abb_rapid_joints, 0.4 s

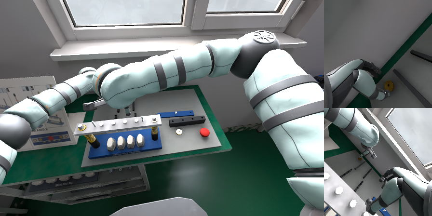R joints 107 30 -81 107 97 -108 136, 466 49 209, 2 -3 -100, 100 -1 2, 31, tips 14 8 101, 13 68 92, 5 36 63. L joints 76 36 -65 56 70 -61 58, 707 179 61, 0 0 -100, -100 3 0, 44, tips 13 -11 105, 20 -67 105, 5 -67 105. Torso joints 230. Base. Head -9 41. Camera 151 -13 551, 64 -12 -76, -16 -99 2
T_ROB_R: MoveAbsJ [107.3,30.3,-81.2,107.0,96.7,-108.1,135.8], vmax, fine, tool0;
T_ROB_R: g_MoveTo 31.5;
T_ROB_R: Set_thumb [13.6,7.9,100.7];
T_ROB_R: Set_index [13.0,67.5,91.5];
T_ROB_R: Set_middle [5.3,36.4,62.7];
T_ROB_L: MoveAbsJ [76.0,36.4,-64.6,55.6,70.1,-61.3,57.5], vmax, fine, tool0;
T_ROB_L: g_MoveTo 43.6;
T_ROB_L: Set_thumb [12.7,-10.9,104.7];
T_ROB_L: Set_index [20.4,-67.2,105.5];
T_ROB_L: Set_middle [5.2,-67.1,105.1];
Set_torso [230.2];
Set_base [0.0,0.0,0.0];
Set_head [-9.2,41.0];

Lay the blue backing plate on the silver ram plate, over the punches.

T_ROB_R: MoveAbsJ [95.3,46.3,-80.8,113.0,84.3,-99.2,123.4], vmax, fine, tool0;
T_ROB_R: g_MoveTo 28.7;
T_ROB_R: Set_thumb [13.0,10.7,90.7];
T_ROB_R: Set_index [13.0,66.5,91.6];
T_ROB_R: Set_middle [5.5,36.5,63.4];
T_ROB_L: MoveAbsJ [76.0,36.4,-64.6,55.7,70.2,-61.3,57.6], vmax, fine, tool0;
T_ROB_L: g_MoveTo 43.3;
T_ROB_L: Set_thumb [12.6,-11.2,104.6];
T_ROB_L: Set_index [20.4,-67.5,105.4];
T_ROB_L: Set_middle [5.2,-67.0,105.1];
Set_base [0.1,0.0,0.0];
